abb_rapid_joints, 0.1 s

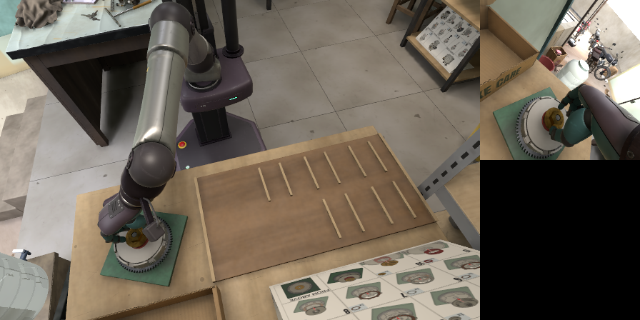R joints 15 42 -2 53 -35 74 77, 645 -276 89, 0 -1 -100, 5 -100 1, 23, tips 14 20 124, 15 73 125, 6 43 74, -10 40 66, -21 39 59. Torso joints 474. Camera 911 -68 689, -53 11 -84, 29 95 -6
MoveAbsJ [15.2,42.4,-1.8,52.7,-35.2,74.0,77.3], vmax, fine, tool0;
g_MoveTo 23.2;
Set_thumb [14.2,20.0,123.9];
Set_index [15.0,73.4,125.0];
Set_middle [6.4,43.2,73.8];
Set_ring [-10.0,40.0,65.6];
Set_little [-21.4,39.1,59.2];
Set_torso [474.5];

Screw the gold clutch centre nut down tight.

MoveAbsJ [20.1,36.6,3.0,62.2,-34.6,59.8,62.1], vmax, fine, tool0;
Set_thumb [14.1,20.0,123.9];
Set_index [15.4,73.5,124.9];
Set_middle [6.3,43.2,74.0];
Set_ring [-10.1,40.1,65.3];
Set_little [-21.0,39.1,59.2];
